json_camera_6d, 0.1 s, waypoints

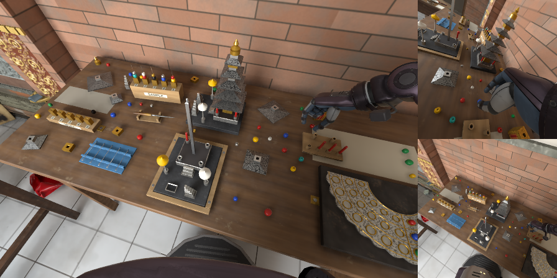R 278 -41 511, -14 66 74, -71 -59 38, 11, tips 13 23 105, 13 56 106, 5 36 62, -8 34 55, -18 33 50. Base. Head 7 56. Camera 1323, 0 -56 -83
{"arm": {"position": [0.278, -0.041, 0.511], "rotation": [-0.686, 0.477, -0.549, -0.714, -0.586, 0.383], "gripper": 0.011, "thumb": [0.013, 0.023, 0.105], "index": [0.013, 0.056, 0.106], "middle": [0.005, 0.036, 0.062], "ring": [-0.008, 0.034, 0.055], "little": [-0.018, 0.033, 0.050]}, "base": [0.000, 0.000, 0.000], "head": [0.114, 0.974]}

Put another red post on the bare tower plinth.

{"arm": {"position": [0.310, -0.037, 0.512], "rotation": [-0.740, 0.438, -0.510, -0.659, -0.622, 0.422], "gripper": 0.011, "thumb": [0.013, 0.022, 0.105], "index": [0.013, 0.056, 0.106], "middle": [0.005, 0.036, 0.063], "ring": [-0.008, 0.034, 0.055], "little": [-0.018, 0.033, 0.049]}, "base": [0.000, 0.000, 0.000], "head": [0.112, 0.974]}
